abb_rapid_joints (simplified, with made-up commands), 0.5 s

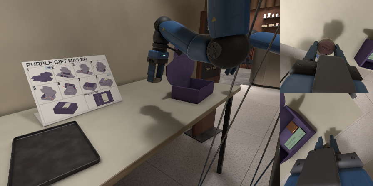R joints 3 -14 116 1 -75 -3, 450 -231 138, 47 0 -88, 0 -100 0, 24. L joints 10 -16 129 -10 -108 23, 327 293 172, 4 17 -98, 59 -80 -11, 56. Torso joints 781. Base. Camera -346 533 335, 92 -23 -31, -25 -97 -3
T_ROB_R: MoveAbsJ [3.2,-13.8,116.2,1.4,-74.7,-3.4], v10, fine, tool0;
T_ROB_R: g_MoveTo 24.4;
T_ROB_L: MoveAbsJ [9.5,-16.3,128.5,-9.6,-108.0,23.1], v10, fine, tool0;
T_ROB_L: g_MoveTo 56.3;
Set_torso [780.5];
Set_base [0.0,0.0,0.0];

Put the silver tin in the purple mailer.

T_ROB_L: MoveAbsJ [-13.6,-9.1,119.6,-11.0,-106.9,44.5], v300, fine, tool0;
T_ROB_L: g_MoveTo 46.3;
Set_base [0.0,0.1,0.0];
